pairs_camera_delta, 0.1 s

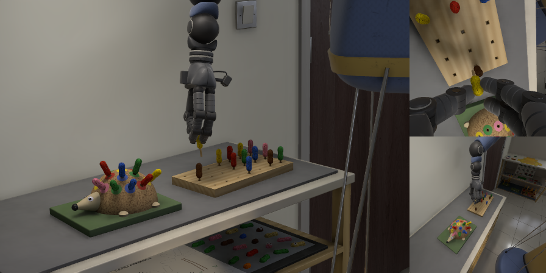R -22 -5 1690, -7 100 -2, 35 0 -93, 8, tips 0 -15 178, 15 12 178, -15 20 178. Base. Camera 1357, -3 -97 -25

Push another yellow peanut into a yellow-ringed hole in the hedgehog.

position x=-47 y=-2 z=-31 rotation rx=+4.3 ry=+4.0 rz=-4.2 grip=-8 thumb thumb_x=+0 thumb_y=+11 thumb_z=-4 index index_x=+0 index_y=-14 index_z=-6 middle middle_x=+0 middle_y=+0 middle_z=+0 | base forward=+0 left=+0 turn_left=+0.0
